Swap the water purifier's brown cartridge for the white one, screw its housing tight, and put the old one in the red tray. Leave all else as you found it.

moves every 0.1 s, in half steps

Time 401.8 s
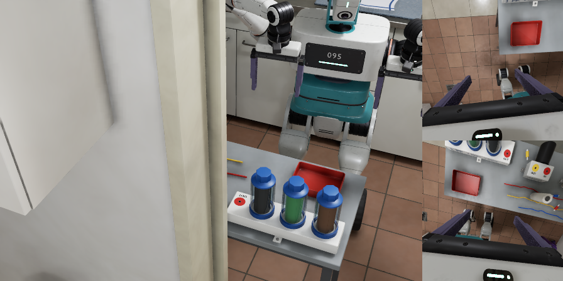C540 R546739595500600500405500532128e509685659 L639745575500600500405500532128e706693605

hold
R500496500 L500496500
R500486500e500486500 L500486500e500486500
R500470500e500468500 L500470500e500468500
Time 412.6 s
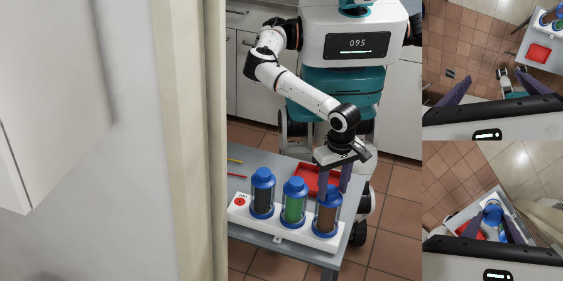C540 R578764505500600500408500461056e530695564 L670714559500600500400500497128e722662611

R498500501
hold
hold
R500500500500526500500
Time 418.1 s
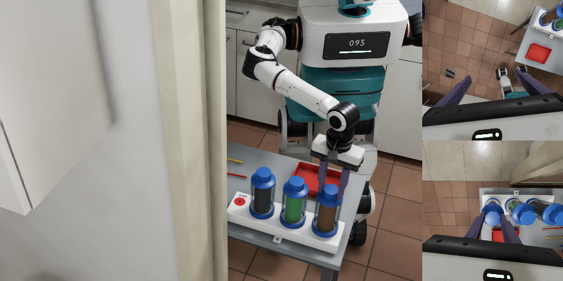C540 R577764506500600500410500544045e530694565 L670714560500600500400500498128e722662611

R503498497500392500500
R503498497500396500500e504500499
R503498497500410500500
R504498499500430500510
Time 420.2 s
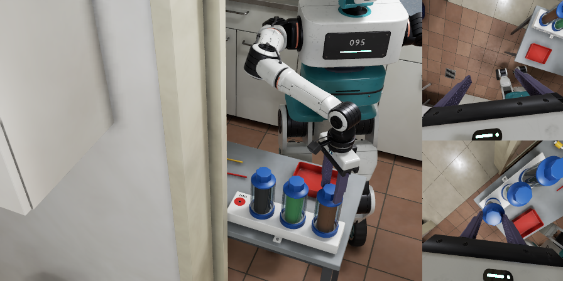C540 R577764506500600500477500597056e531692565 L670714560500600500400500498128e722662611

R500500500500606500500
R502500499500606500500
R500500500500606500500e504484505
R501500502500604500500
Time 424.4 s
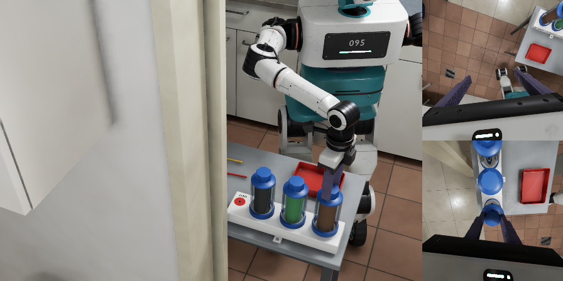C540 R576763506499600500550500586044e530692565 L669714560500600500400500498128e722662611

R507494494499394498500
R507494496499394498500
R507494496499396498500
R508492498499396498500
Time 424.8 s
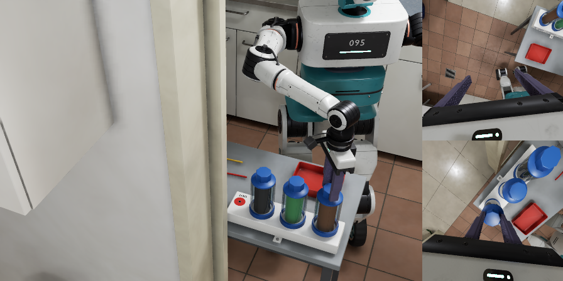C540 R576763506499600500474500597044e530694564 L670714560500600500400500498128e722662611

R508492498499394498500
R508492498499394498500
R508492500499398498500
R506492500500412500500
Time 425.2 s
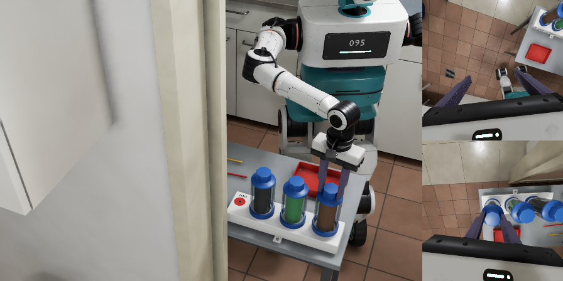C540 R577763506500600499413500550044e529696564 L670714559500600500400500498128e722662611

R506492500500432500500
R502498499501462498500
hold
hold
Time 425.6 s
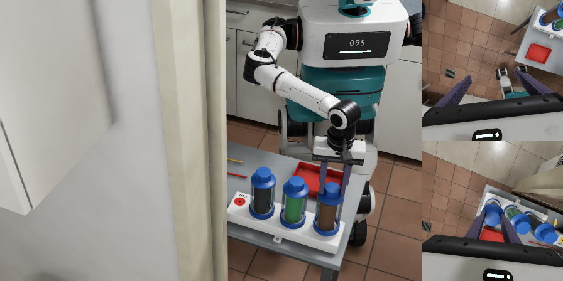C540 R577762505501600500402501520044e530697564 L670714560500600500400500497128e722662611

hold
hold
hold
R501476502
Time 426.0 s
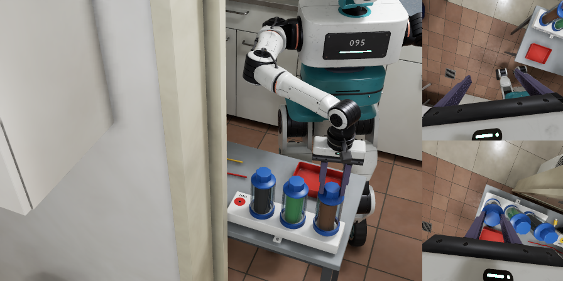C540 R577762506500600500402500520044e530697564 L670714560500600500400500498128e722662611

R501452502e507470504
R500424500
R500406500
R500398500
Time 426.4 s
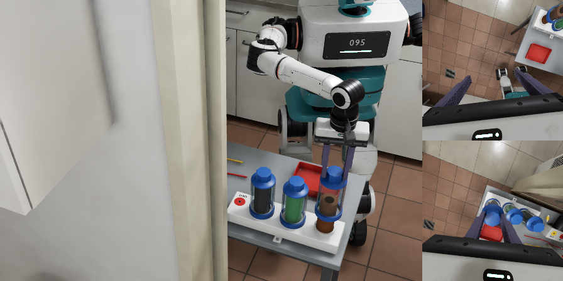C540 R577744506501600500402501520044e532689565 L670714560500600500400500498128e722662611

R501404502
R502422508
R503442520
R507462546
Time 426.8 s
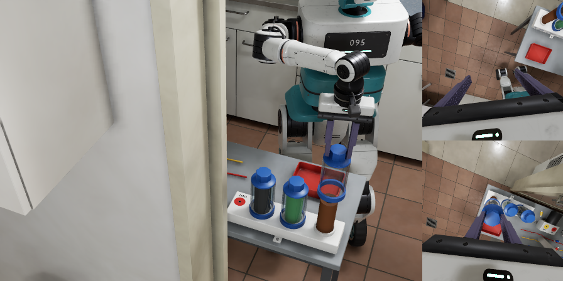C540 R578728509500600500402500520044e536681567 L670714559500600500400500498128e722662611

R507478571
R499496585
R488510591e429494528
R473524590e424500534
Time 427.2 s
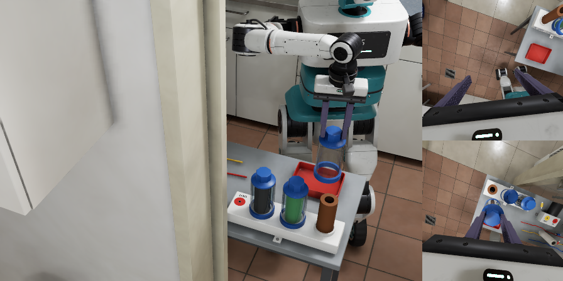C540 R577728528500600499402500520044e522679573 L670714560500600500400500498128e722662611

R462534587
R453540584
R445544580502500501500
R444546576
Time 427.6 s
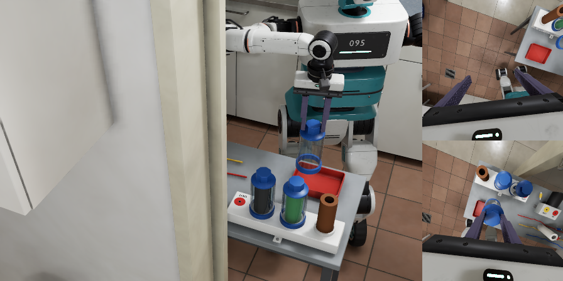C540 R566737546500600499402500520044e504683582 L670714560500600500400500498128e722662611

R442548574
R441552572e431532557
R444556568e436534559
R447562563e442538560
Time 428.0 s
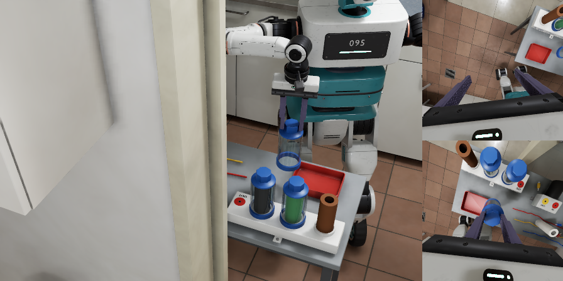C540 R554749561500600499402500520044e489690594 L670714560500600500400500498128e722662611

R452570559
R460576551
R469580538
R479572522
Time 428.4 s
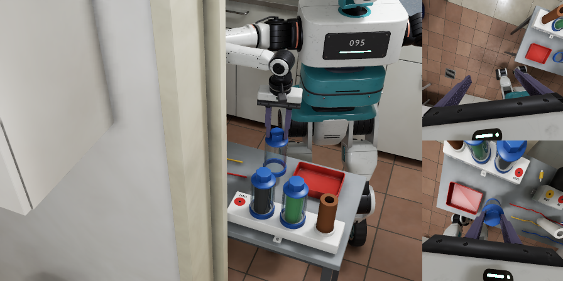C540 R545767571500600500402500520044e480700605 L670714560500600500400500498128e722662611

R491558511
R497542505
R501528502500500500525
R500512500
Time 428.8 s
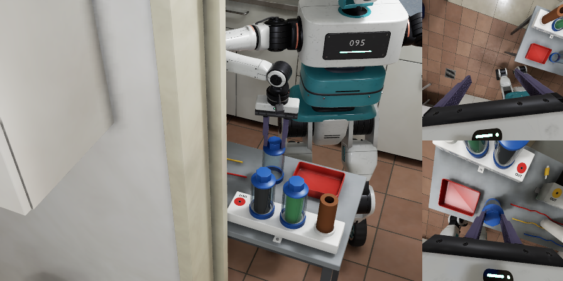C540 R545775572500600500402500520044e478704607 L670714560500600500400500498128e722662611

hold
hold
hold
hold
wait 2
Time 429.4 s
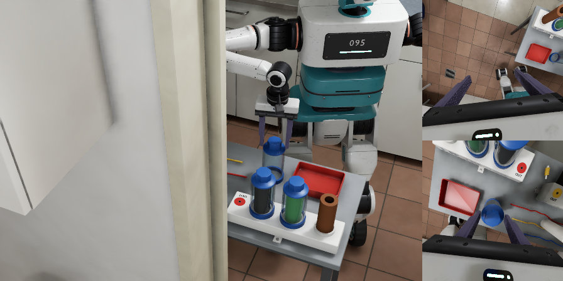C540 R545775572500600500402500520069e478704607 L670714560500600500400500498128e722662611

R499478498500498500500
R501452496500496500500
R508438485500494500500e507470490
R518434468500494500500
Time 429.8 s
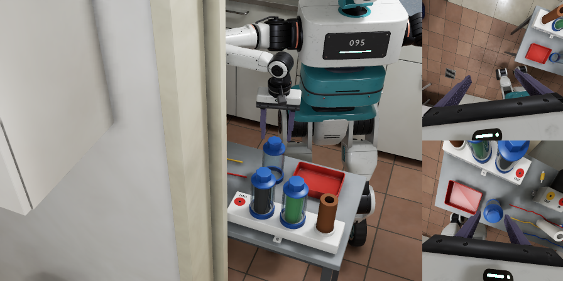C540 R546764569500600500401500516069e479701606 L670714560500600500400500498128e722662611

R531440441500492500500
R541450422500490500500
R545462415500488500500
R546472410500488500500
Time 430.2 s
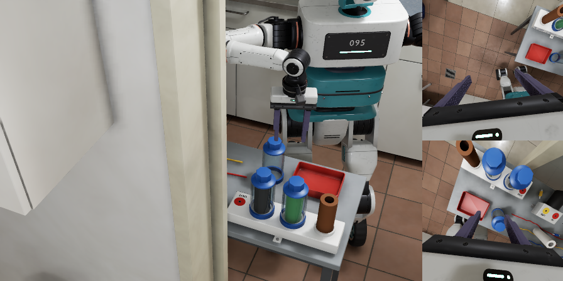C540 R555754552500600500400500509069e489693592 L670714560500600500400500498128e722662611

R547480408500488500500e563478437
R546486406498488499500e565482442
R545488402498488499500e568488446
R543494403498488501500
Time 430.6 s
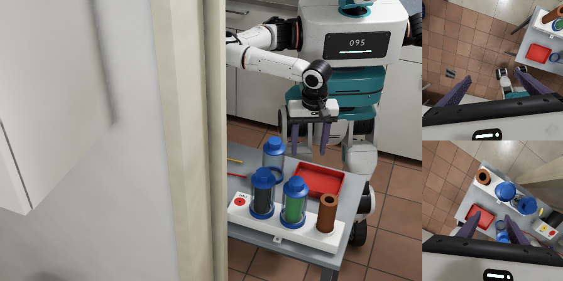C540 R565750531500600501400500499069e504690578 L670714560500600500400500498128e722662611

R544502405498488501500
R545510407496488499500
R537528415496488499500
R530546429498490501500
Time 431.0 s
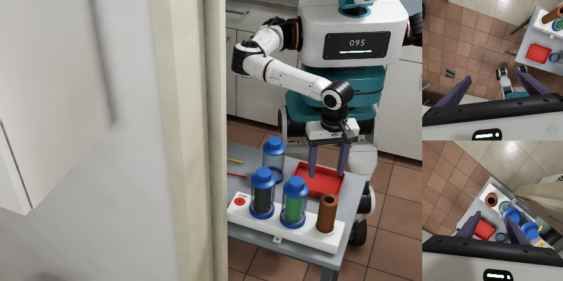C540 R574754512500600501400500490069e521692568 L670714560500600500400500498128e722662611

R521566448498492501500
R513580465496492501500
R505582480496492501500
R500576492498494499500
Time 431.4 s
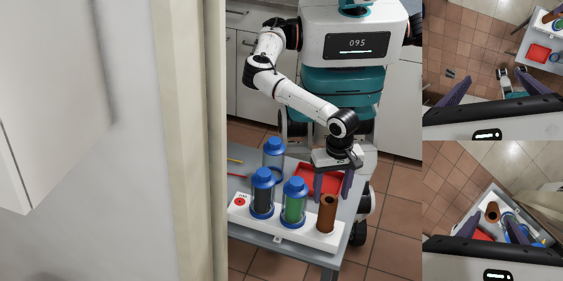C540 R577771506500600500401500484069e529700563 L670714560500600500400500498128e722662611

R499560498
R498542501
R500522500
R500510500
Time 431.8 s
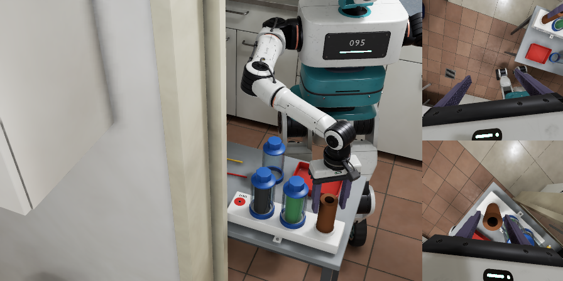C540 R577779506501600500401501483069e528705563 L670714560500600500400500498128e722662611

hold
hold
R500498500500500500461
R500500500
hold
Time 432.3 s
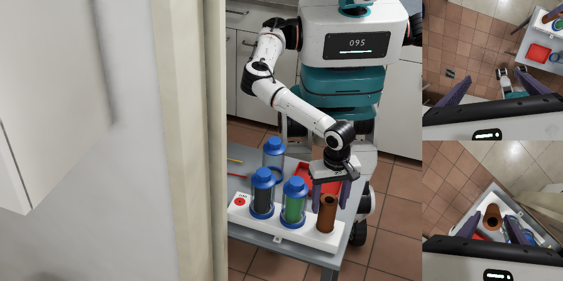C540 R577779506501600500401500484066e528705563 L670714560500600500400500498128e722662611

hold
hold
hold
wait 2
R500478500
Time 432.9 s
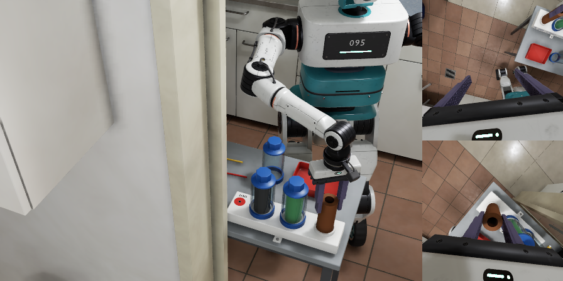C540 R577779506500600500401500483049e528705563 L670714560500600500400500498128e722662611

R501456502501502502500
R508450514e499466504
R517456533
R524468558500502500500
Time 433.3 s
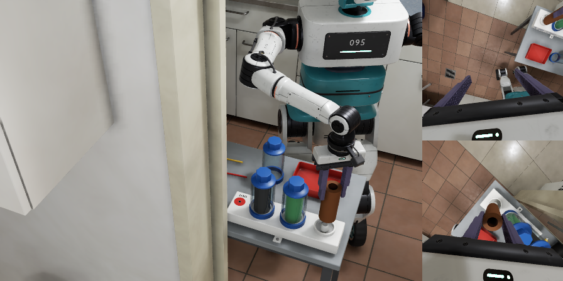C540 R579769511500600499401499485049e527699564 L670714560500600500400500498128e722662611

R528484579
R512504586502504499500
R488524582502504499500
R474546570
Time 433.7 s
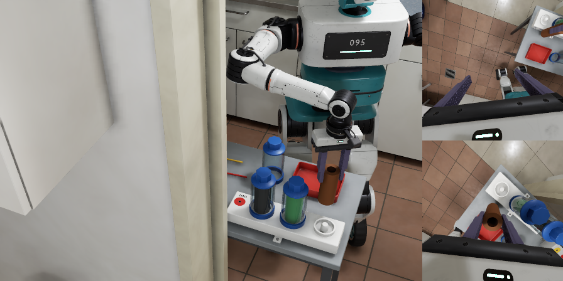C540 R580771529500600499401499487049e518698568 L670714560500600500400500498128e722662611

R471562554502502499500
R480570533502504499500
R491570513
R497554505e501518498
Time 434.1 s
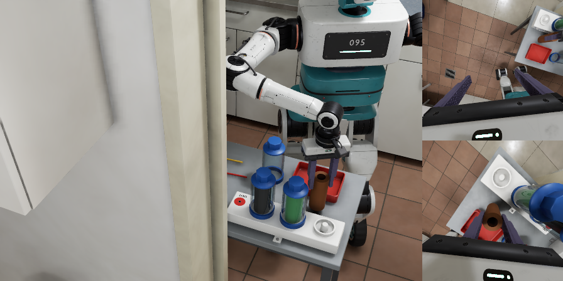C540 R576787535500600500401500489049e511704570 L670714560500600500400500497128e722662611

R501534502500500500525
R500514500
hold
hold
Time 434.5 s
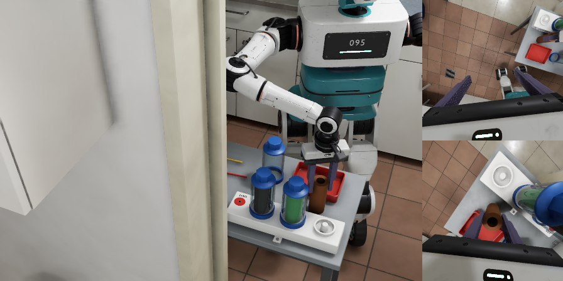C540 R576789535500600500401500489060e512705570 L670714560500600500400500498128e722662611

hold
hold
hold
hold
R502478499500502500510
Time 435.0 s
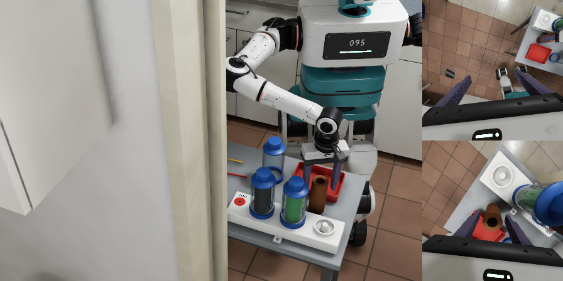C540 R576789535500600500401500489083e512706570 L670714560500600500400500498128e722662611

R500452500500504500500
R497432503500508500500
R489426511501510502500
R471430529500512500500
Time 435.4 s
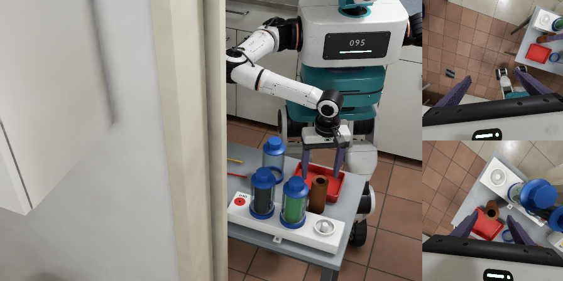C540 R575774537500600500400500495084e510700572 L670714560500600500400500498128e722662611

R451440549502514499500
R439454563502514499500
R430468569500516500500e431486565
R424476571501516502500
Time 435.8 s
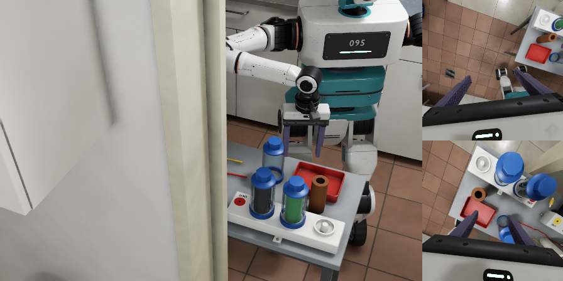C540 R561765551500600499400500507084e496695584 L670714560500600500400500498128e722662611

R422482572502516501500
R417490567502518501500
R414496563502518499500
R411500560502518499500
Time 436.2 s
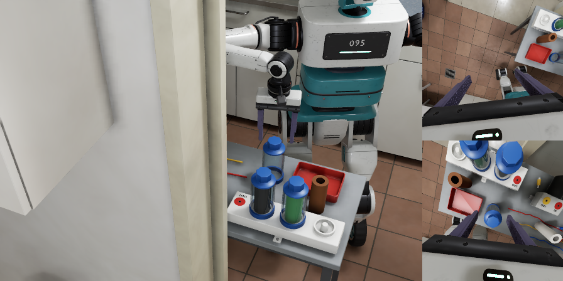C540 R542762566501600499402501520084e480699604 L670714560500600500400500498128e722662611

R408504557502518501500
R405508554502518501500
R404512550502518501500
R403514548501518502500
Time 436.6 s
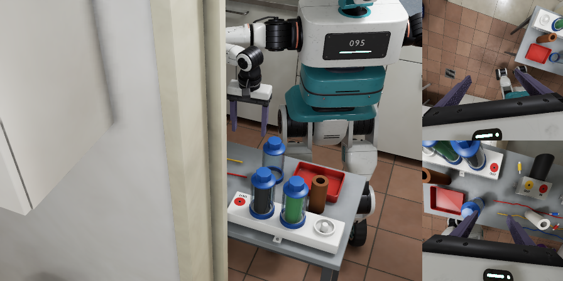C540 R522764577501600500406501534084e472710629 L670714560500600500400500498128e722662611

R403514548501518502500
R403512548502516501500e509548599
R403514546502516501500e516540593
R403516546501516502500e521516592
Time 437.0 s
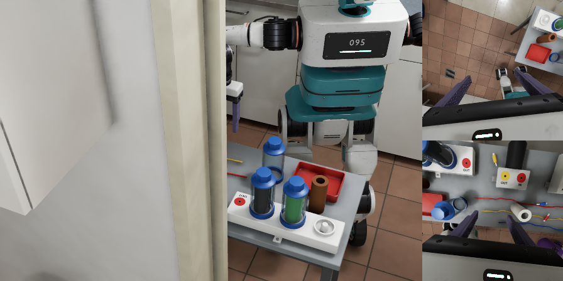C540 R501767588501600500411501546084e474720653 L670714560500600500400500498128e722662611

R403514548501514504500e523492589
R405512547501512502500e525474576
R410512544501512502500e525474566
R429508534
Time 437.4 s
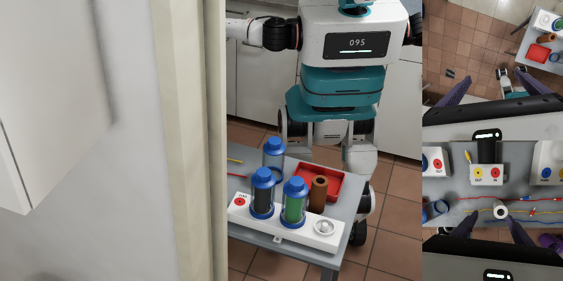C540 R481770598501600500416501554084e479716671 L670714560500600500400500498128e722662611

R453506524
R476504511
hold
hold
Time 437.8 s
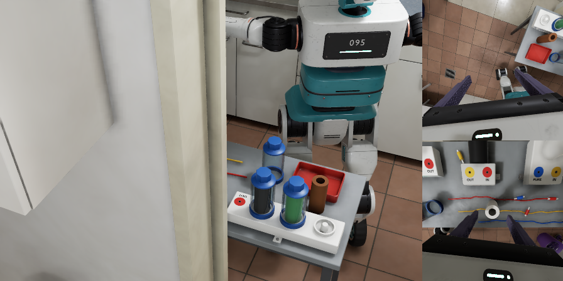C540 R476771600500600500416500554084e481716674 L670714560500600500400500498128e722662611

hold
R501520498
R501544498
R500564500
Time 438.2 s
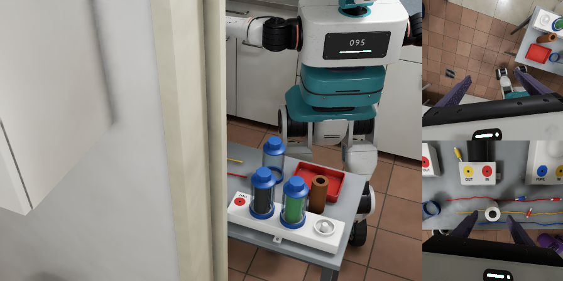C540 R476777600500600500416500554084e481716674 L670714560500600500400500498128e722662611

R500570500e502504501
R501558502e502510499
R500540500
R500522500
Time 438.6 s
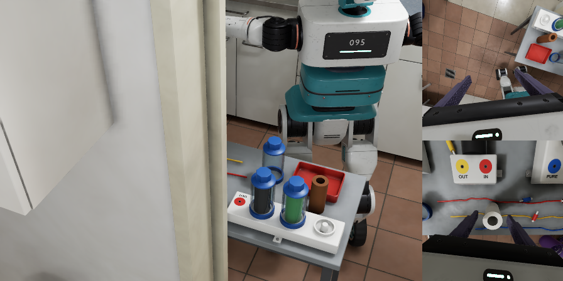C540 R476789600500600500416500554084e481716675 L670714560500600500400500497128e722662611

R500508500
hold
hold
R500500500500500500460
R500500500500500500460
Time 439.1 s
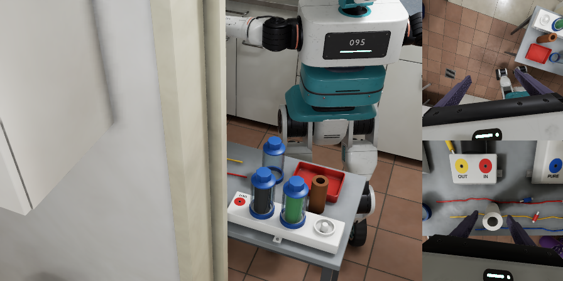C540 R476789600500600500416500554083e481716675 L670714560500600500400500498128e722662611

R500500500500500500460
R500500500500500500460
R500500500500500500479
hold
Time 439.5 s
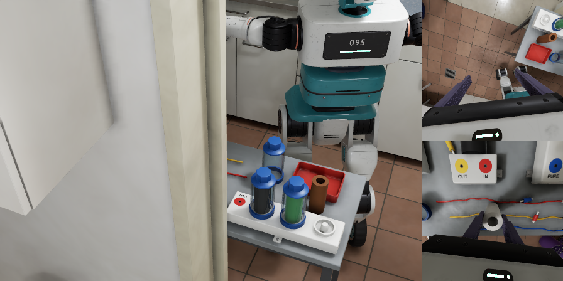C540 R476789600500600500416500554049e481716675 L670714560500600500400500498128e722662611

hold
hold
hold
hold
R500478500500502500500
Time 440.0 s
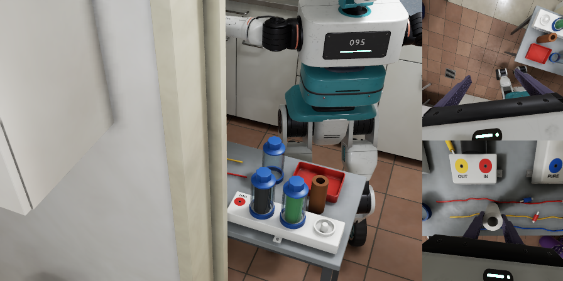C540 R476789600500600500416500554049e481716675 L670714560500600500400500498128e722662611

R503454497
R515442487502504499500
R533440476502506499500e485502469
R552444463500506500500
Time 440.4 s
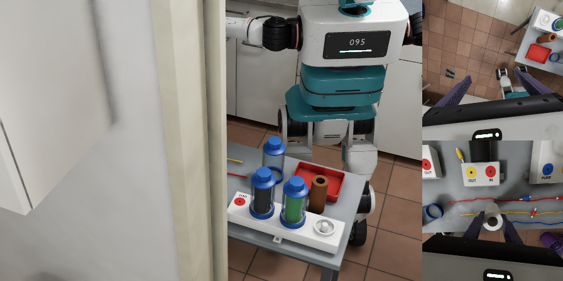C540 R481776596500600500418500557049e480716672 L670714560500600500400500498128e722662611

R567448448500506500500
R577456441500508500500
R582462438500510500500
R584466437499510498500e478490398
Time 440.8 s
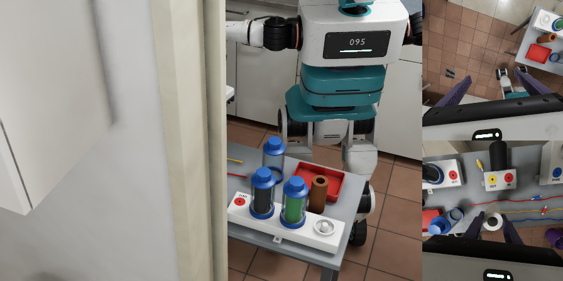C540 R499766583499600501422499562049e474713655 L670714560500600500400500497128e723662611

R585470439499508498500
R584472437499510498500
R586474437499510498500
R586476437499510498500
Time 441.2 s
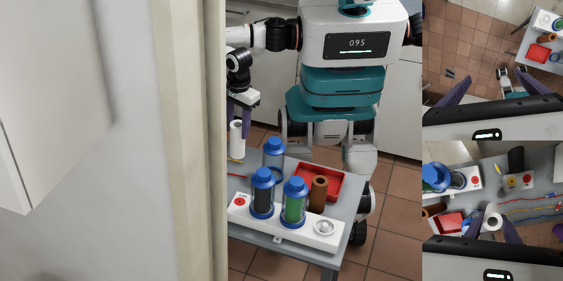C540 R517760569499600501426499568049e472710629 L670714560500600500400500498128e722662611

R586478437499510498500
R586480435498510499500
R586480435498510501500e542474397
R586480435498510501500
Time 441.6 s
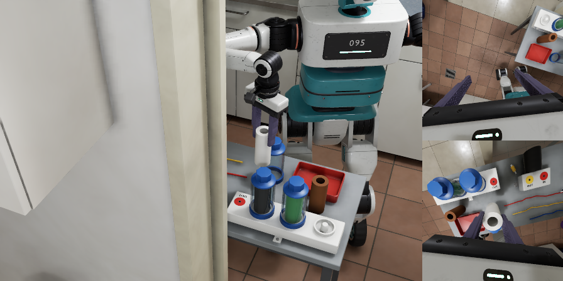C540 R536756554499600501432499573049e479705604 L670714560500600500400500498128e722662611

R586480435498510499500
R586482435499510498500
R583484433499510498500
R583488431498510499500
